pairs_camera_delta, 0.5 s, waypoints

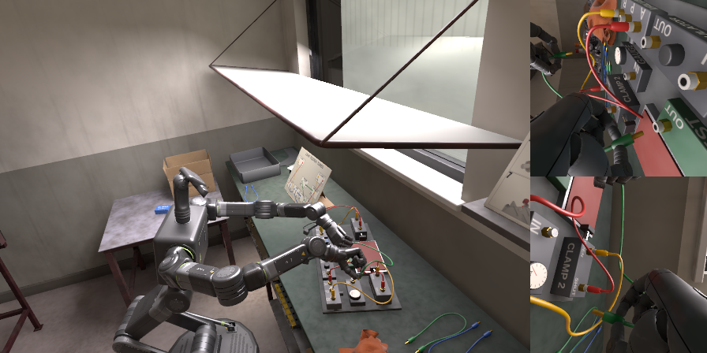R 346 349 1162, 65 75 -17, 63 -40 66, 1, tips 17 35 106, 18 56 108, 7 46 62, -10 44 55, -22 42 51. L 368 313 1405, 81 54 22, 4 -43 90, 1, tips 19 -34 106, 19 -56 108, 6 -46 62, -10 -44 55, -22 -42 50. Base. Camera 1025, -13 -90 -42

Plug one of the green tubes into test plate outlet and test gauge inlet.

R: position x=+0 y=+0 z=+0 grip=-1 thumb thumb_x=+1 thumb_y=+12 thumb_z=-6 index index_x=+3 index_y=-13 index_z=-9 middle middle_x=+0 middle_y=+0 middle_z=+0 ring ring_x=+0 ring_y=-1 ring_z=+1 little little_x=+0 little_y=+0 little_z=+0 | L: position x=+1 y=+13 z=+3 rotation rx=-0.4 ry=+2.0 rz=-4.2 grip=-1 thumb thumb_x=+1 thumb_y=-9 thumb_z=-4 index index_x=+2 index_y=+9 index_z=-5 middle middle_x=+0 middle_y=+0 middle_z=+0 ring ring_x=+0 ring_y=+0 ring_z=+0 little little_x=+0 little_y=+0 little_z=+0 | base forward=+0 left=+0 turn_left=+0.0
